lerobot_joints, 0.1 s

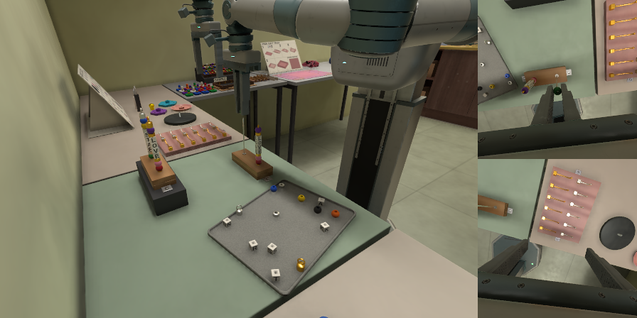R joints -19 126 14 121 116 -67 37, 459 -422 254, 0 0 -100, 0 -100 0, 128. L joints 89 -3 -83 89 -91 97 -96, 520 -154 180, 0 0 -100, -14 -99 0, 17. Torso joints 689. Base. Camera 970 408 400, -53 -70 -47, -78 62 -4
{"right_j1.pos": -19.2, "right_j2.pos": 125.7, "right_j3.pos": 14.3, "right_j4.pos": 121.4, "right_j5.pos": 115.9, "right_j6.pos": -66.5, "right_j7.pos": 36.6, "right_grip.pos": 100, "left_j1.pos": 88.8, "left_j2.pos": -3.0, "left_j3.pos": -82.8, "left_j4.pos": 89.5, "left_j5.pos": -91.4, "left_j6.pos": 96.9, "left_j7.pos": -95.9, "left_grip.pos": 13, "t1.pos": 689.3, "forward.pos": 0.0, "left.pos": 0.0, "turn_left.pos": 0.0}

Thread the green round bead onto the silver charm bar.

{"right_j1.pos": -19.1, "right_j2.pos": 125.6, "right_j3.pos": 14.2, "right_j4.pos": 121.4, "right_j5.pos": 115.9, "right_j6.pos": -66.5, "right_j7.pos": 36.6, "right_grip.pos": 100, "left_j1.pos": 88.7, "left_j2.pos": -3.0, "left_j3.pos": -82.9, "left_j4.pos": 89.5, "left_j5.pos": -91.5, "left_j6.pos": 96.8, "left_j7.pos": -95.9, "left_grip.pos": 11, "t1.pos": 689.3, "forward.pos": 0.0, "left.pos": -0.1, "turn_left.pos": 0.0}
